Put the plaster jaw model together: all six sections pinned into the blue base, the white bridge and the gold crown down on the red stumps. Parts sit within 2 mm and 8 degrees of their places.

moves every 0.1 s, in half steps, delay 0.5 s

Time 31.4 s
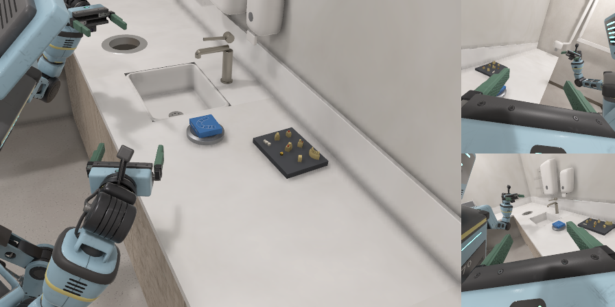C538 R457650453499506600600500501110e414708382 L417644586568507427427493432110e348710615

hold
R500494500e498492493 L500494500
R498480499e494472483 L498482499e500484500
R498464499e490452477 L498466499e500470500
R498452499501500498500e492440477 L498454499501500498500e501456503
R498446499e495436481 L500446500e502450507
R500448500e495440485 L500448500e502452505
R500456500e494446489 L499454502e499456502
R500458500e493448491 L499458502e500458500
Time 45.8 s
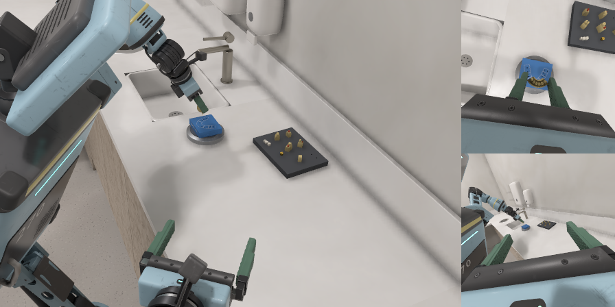C538 R501627373525506597597500475110e434678308 L488702573544587520542500409041e409600564

L500502500
L502506501500498500500
L501512503501498498500
L501522503
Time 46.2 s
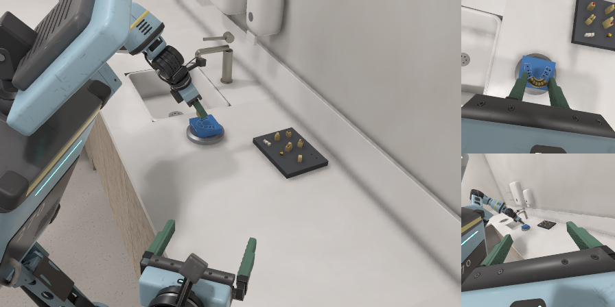C538 R501627372525506597597500475110e434678308 L488703573544587521542500409041e409601565

L502528501
L500522500
L500512500
L500508500
L500508500
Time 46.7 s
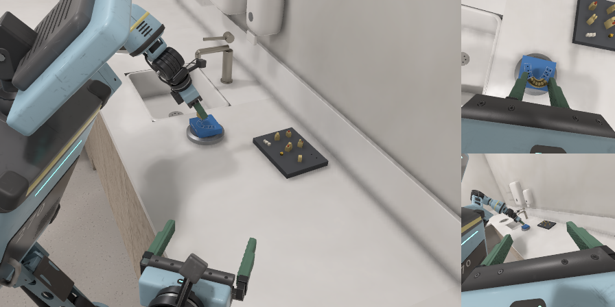C538 R501627372525506597597500475110e434678308 L488706574545587521543500410041e409605566

L500508500
L500508500
hold
hold
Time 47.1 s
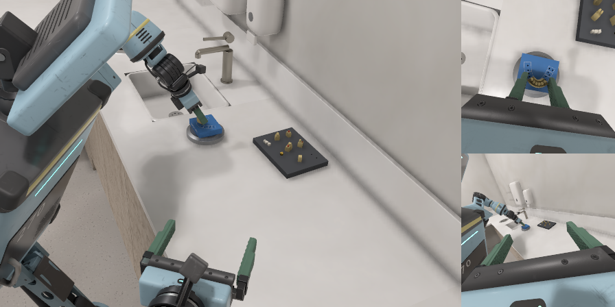C538 R501627372525506597597500475110e434678308 L488710574545587521543500410041e409608568

L500504500
L500508500
L500508500
L500506500
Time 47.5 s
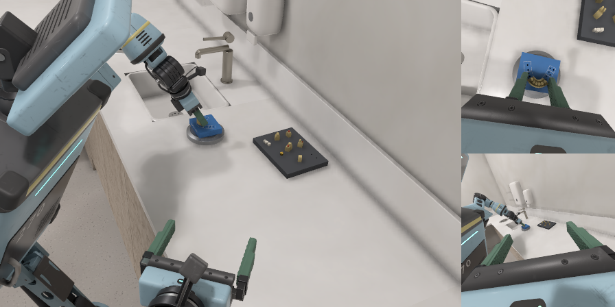C538 R501627373525506597597500475110e434678308 L488711574545587521543500410041e410609568

L500504500
L500504500500500500510
L500504500500500500508
hold
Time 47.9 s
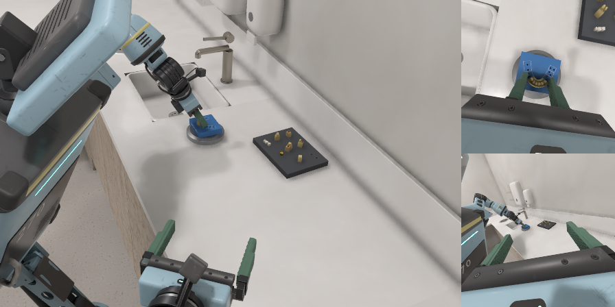C538 R501627372525506597597500475110e434678308 L488712574545587521543500410041e410610569

hold
L500498500
L500484500
L503470499
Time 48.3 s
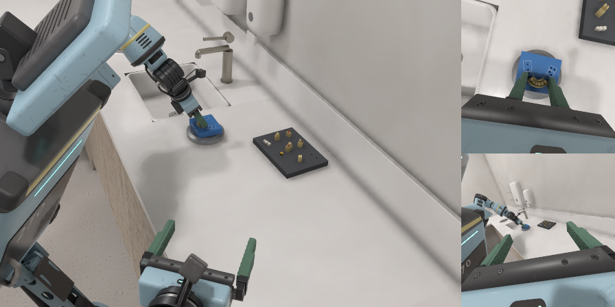C538 R501627372525506597597500475110e434678308 L488713574545587522543500410050e410611569

L521460495
L544458492500506500500e530470490
L571468489500516500500
L592480485500526500479
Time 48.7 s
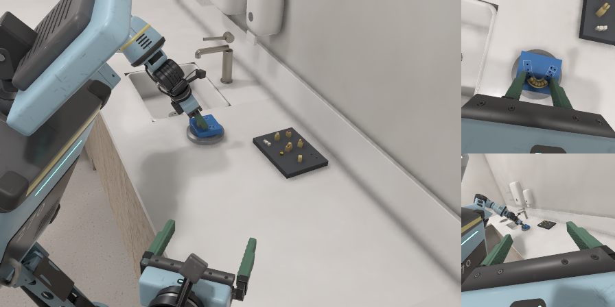C538 R501627373525506597597500475110e434678308 L488712574545587522543500410049e410610569

L602490482500532500500
L602494482500534500500
L602498482500536500500
L600500481500536500500
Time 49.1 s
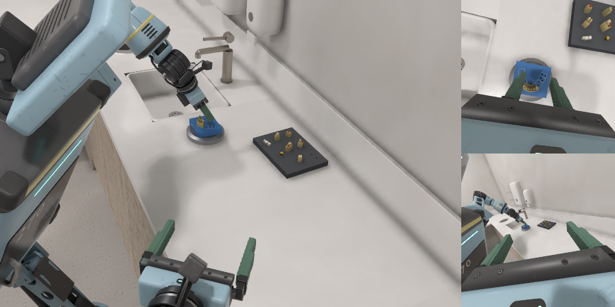C538 R501626372525506597597500475110e434678308 L497704572546587519538500407049e415605567

L601502480500534500500
L602502480500534500500
L602500480501536498500
L602500482501536498500
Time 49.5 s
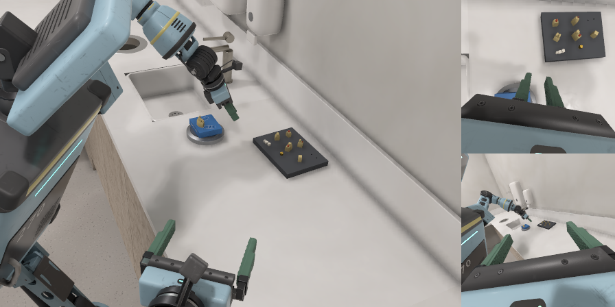C538 R501627372525506597597500475110e434678308 L520702568549587507514500401028e429611569

L599506483501534498500e578642471
L595516482502532501500e594620447
L587526481503526499500
L573536484503518499500
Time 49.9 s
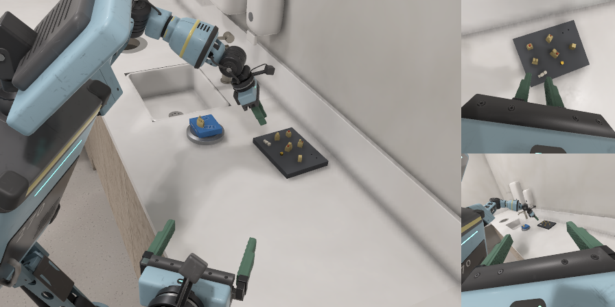C538 R501627373525506597597500475110e434678308 L542702563549587494487500401028e441633571

L544538492503510499500
L520532497
L506518502
hold
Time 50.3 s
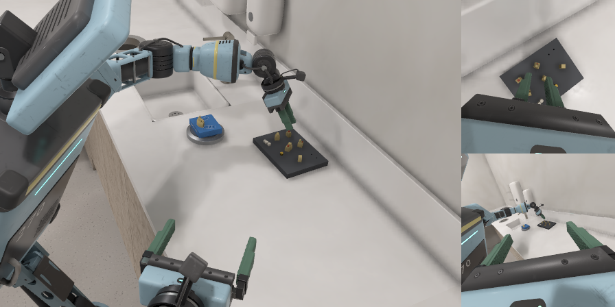C538 R501626373525506597597500475110e433678308 L562705559546587482464499407028e460659561

hold
hold
hold
L499500502
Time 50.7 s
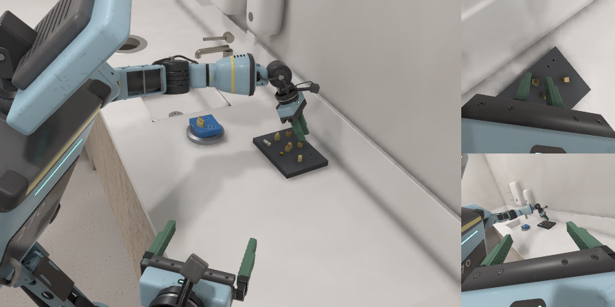C538 R501627373525506597597500475110e433678308 L568712557546587480460500408028e467664555

hold
L499500502
hold
L499500502
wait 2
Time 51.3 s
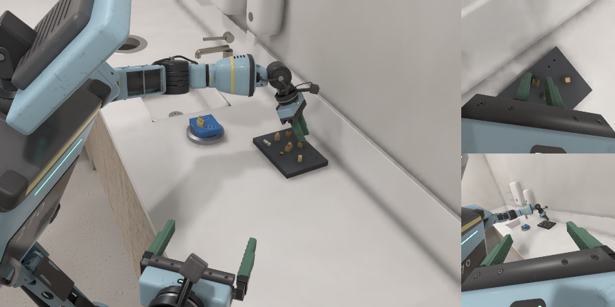C538 R501627372525506597597500475110e434678308 L568712558546587481460501408028e467664555

L500508500499502502500
L500518500499504502500
L500526500
L500526500
L500522500
L500516500
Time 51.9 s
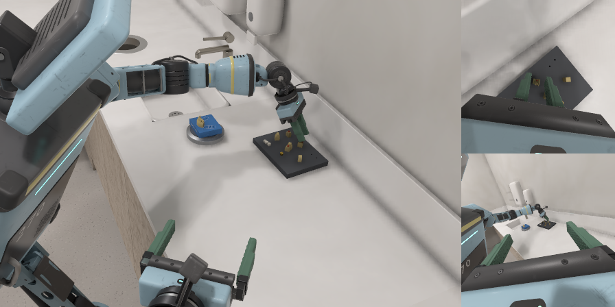C538 R501626373525506597597500475110e434678308 L568712558545587480460500408028e467664555

L500510500
hold
hold
L500500500500500500472
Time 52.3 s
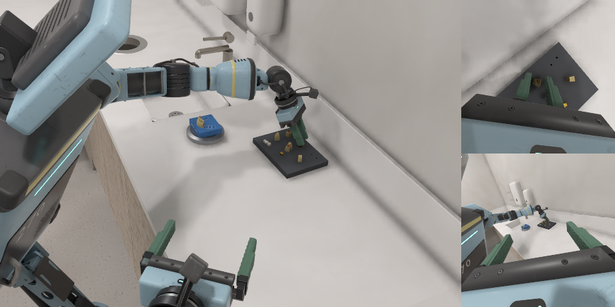C538 R501627373525506597597500475110e434678308 L568717558545587480459500409028e468666553

hold
hold
hold
hold
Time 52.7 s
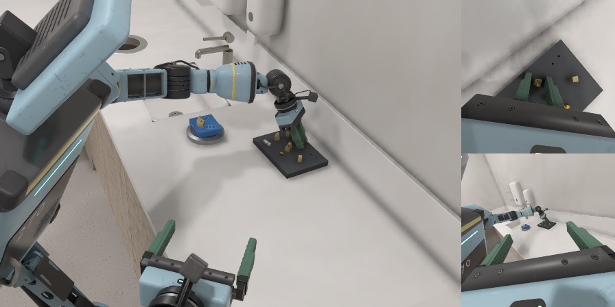C538 R501627372525506597597500475110e434678308 L568719558545587480459500409028e468667553

L500496500
L500492500
L499486502
L500482500
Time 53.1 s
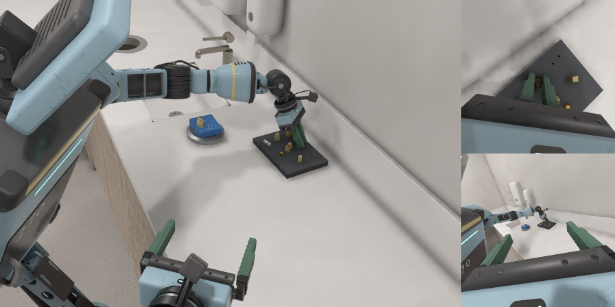C538 R501627372525506597597500475110e433678308 L568719558545587480459500409015e468667553

L500480500
L500484500
L500490500
hold
L500500500
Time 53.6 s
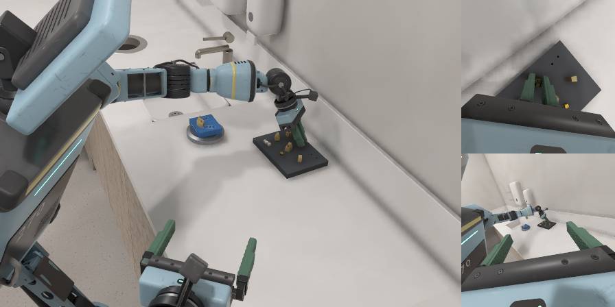C538 R501627372525506597597500475110e434678308 L568717558545587480459500409015e468665554

hold
hold
hold
hold
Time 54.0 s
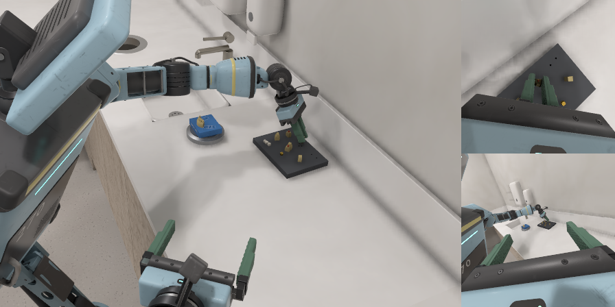C538 R501627372525506597597500475110e434678308 L568714558545587480459500409015e468665554

L501502498
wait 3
L498482499
L494462500
L479440505500496500500
L458430509500490500500
L432434514500486500500
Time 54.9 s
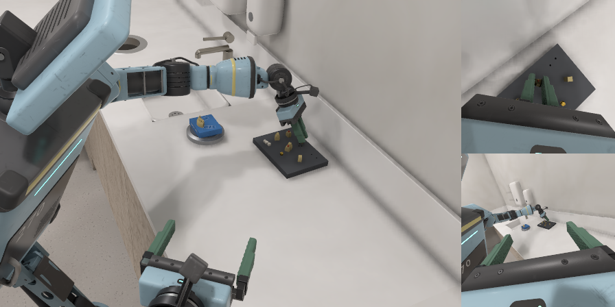C538 R501627372525506597597500475110e434678308 L568714558545587480459500409015e468665554

L414450516498486499500
L409468513498486499500
L408480511498488499500e417364531
L403490511500486500500e425360511
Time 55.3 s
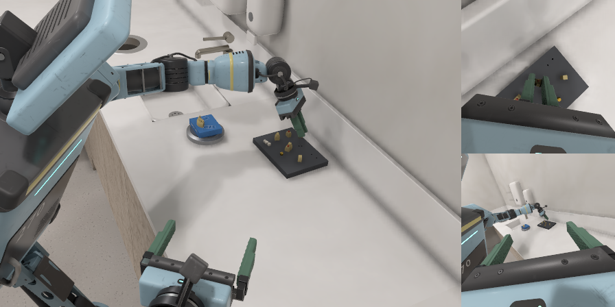C538 R501627372525506597597500475110e434678308 L563702559546587482462501407015e461659560

L396494517500484500500e426376497
L392500517497484501500
L395498516497484501500
L396500517500484500500
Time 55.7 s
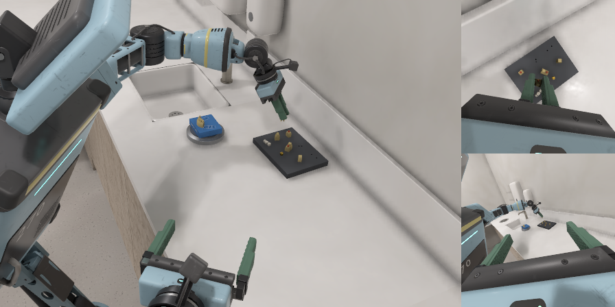C538 R501626373525506597597500475110e433678308 L547695561548587486471501404015e442635571

L397502515500484500500
L398508513499486502500
L402516515500488500500
L427532512
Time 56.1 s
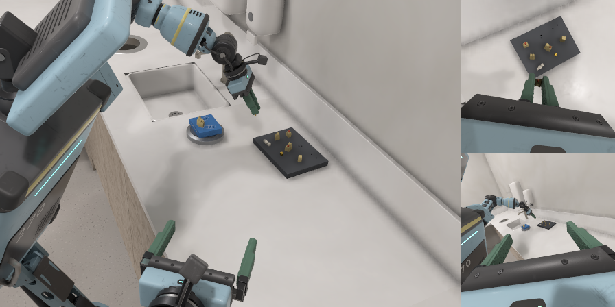C538 R501626372525506597597500475110e434678308 L524694565549587492483500402015e426611569

L457544505499498502500
L482544502
L493536502
L498520499
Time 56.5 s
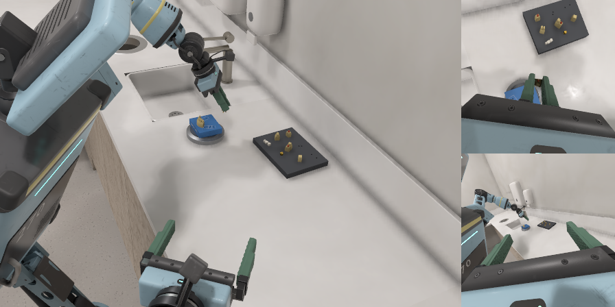C538 R501627372525506597597500475110e434678308 L499696569550586498495501400015e413599564

hold
hold
hold
L502506501
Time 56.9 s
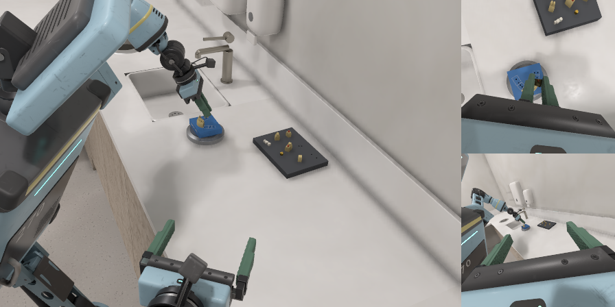C538 R501627373525506597597500475110e434678308 L493704570550587498496500400015e414600565

L502510501
L502512501
L500512500
L500512500
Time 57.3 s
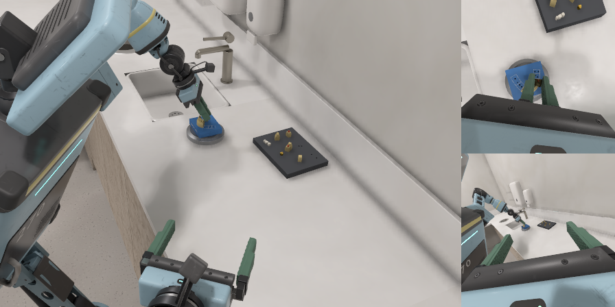C538 R501627372525506597597500475110e434678308 L493706570550587498496500400015e416600565

L500510500501500498500
L499508502
L498508499
L498508499
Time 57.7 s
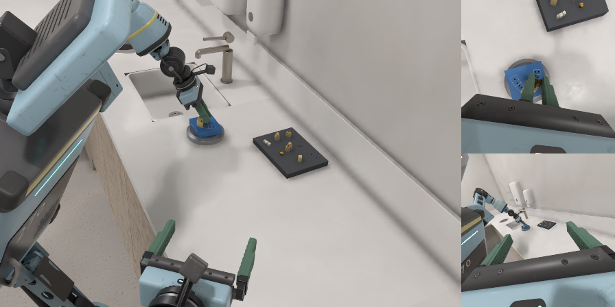C538 R501627373525506597597500475110e434678308 L493708570550587498496500400015e418601565

L500508500
hold
hold
hold
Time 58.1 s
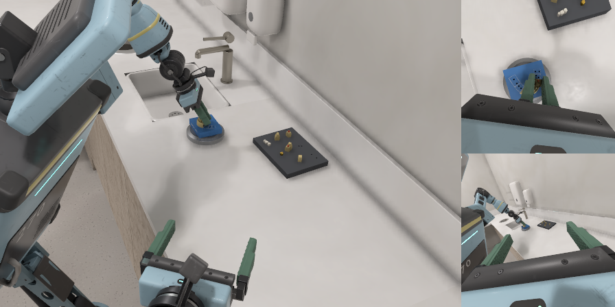C538 R501627373525506597597500475110e434678308 L493710570550586499496501400015e421601565

L500504500
L500508500
L500510500
L500508500
L500506500
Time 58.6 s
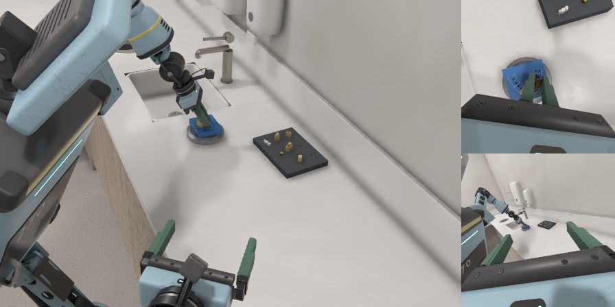C538 R501627372525506597597500475110e434678308 L493711570550586499496501400015e422601565

L500502500500500500510
L500502500500500500506
hold
hold
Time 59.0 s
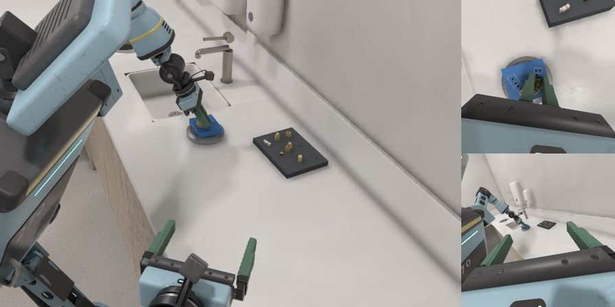C538 R501627372525506597597500475110e434678308 L493713570550586499496501400015e424601565

L500498500
L500484500
L502468501500498500500e459498501
L519460501500492500500e486484492
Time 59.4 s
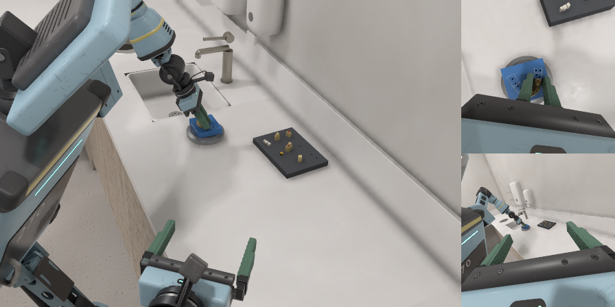C538 R501627373525506597597500475110e434678308 L493713570550586499496501400021e425601565

L533458502500488500507e528466479
L533472502499484502500
L528486500500482500500
L522494498500482500500
L522496498500482500500
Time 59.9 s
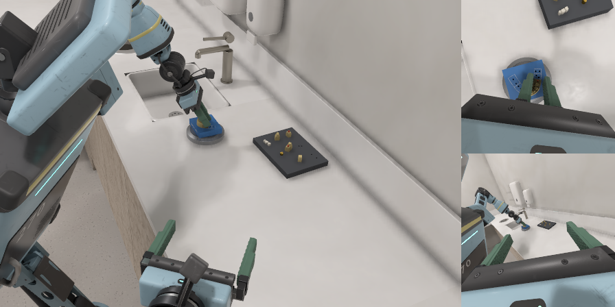C538 R501626373525506597597500475110e434678308 L494708570551586499498501400021e421599564

L530494501498476499500
L538494502500470500500
L542496504500466500500
L542498502500464500500
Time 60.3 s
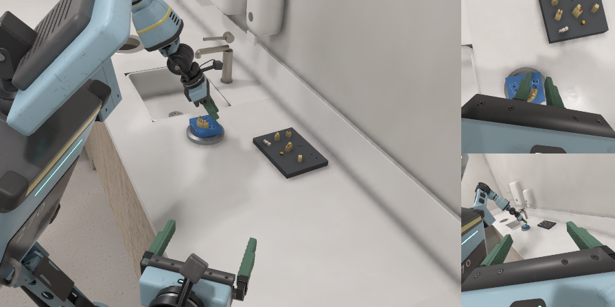C538 R501627373525506597597500475110e434678308 L501703570549587506511501401028e438589555

L540496501500464500500
L540496503500466500500
L532498502500472500500e539506468
L521500502500482500500e516504487
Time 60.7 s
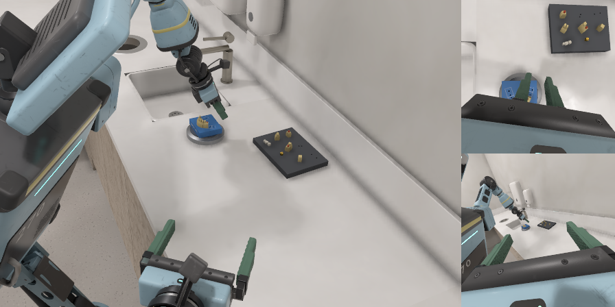C538 R501627373525506597597500475110e434678308 L509702570547587516533500405028e456585542

L513500501500488500500e506504496
L512500503501488498500e505504498
L513498501501488498500e505502498
L513500499500488500500e507504498
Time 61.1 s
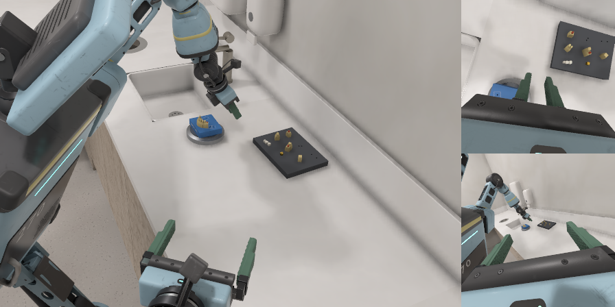C538 R501627372525506597597500475110e434678308 L518702570542587527555499416028e468586532

L514500501500488500500e507504498
L514500501500486500500e507506498
L513500501500486500500e505506498
L515500500500488500500e503506503
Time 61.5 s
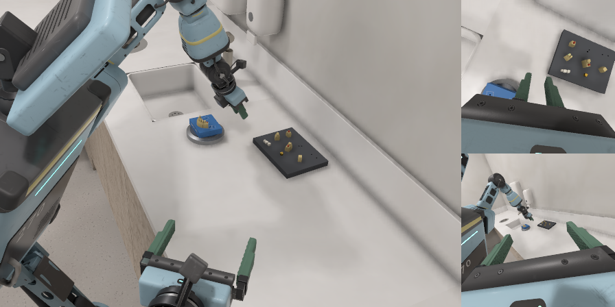C538 R501626373525506597597500475110e434678308 L520702570540587530562499421028e469587531

L517498500500488500500e501506509
L517500500500484500500e506508502
L522502500499476502500e519512490
L530502499499470502500e520516493
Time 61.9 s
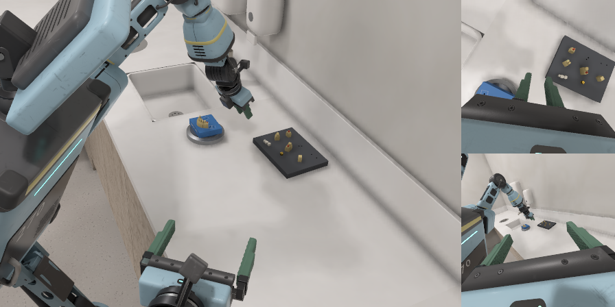C538 R501627373525506597597500475110e434678308 L523702570537587534569499427028e471588530

L538500498500468500500e512524513
L537504499500464500500e508532524
L539502500498464499500e512538524
L539506498498464499500e515542521
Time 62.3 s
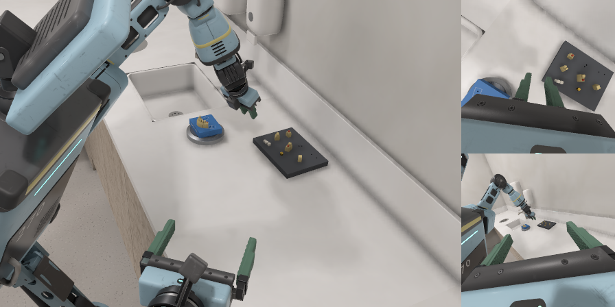C538 R501627373525506597597500475110e434678308 L528702570531587538578499438028e473590530

L539508498501464498500e523546513
L537512499501464498500e529552507
L539522498500468500500e533562504
L539532498500472500500e530570505
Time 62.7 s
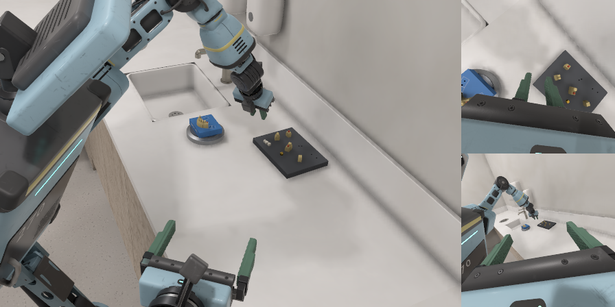C538 R501627373525506597597500475110e434678308 L535702569521587544590499457028e476597534

L526536500500484500500e520560510
L514532501
L506518500501500498500
hold
